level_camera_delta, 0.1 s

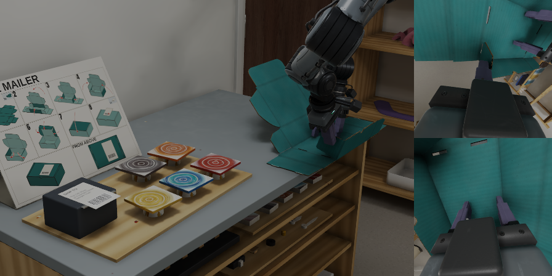R 361 690 1809, -16 97 -20, -79 0 61, 59. L 342 643 1651, 26 91 34, 55 -43 72, 0. Base. Camera 1548, 0 36 93, 100 -1 0

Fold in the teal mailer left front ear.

R502507500500500500501 L510502528500500500500 B500500500
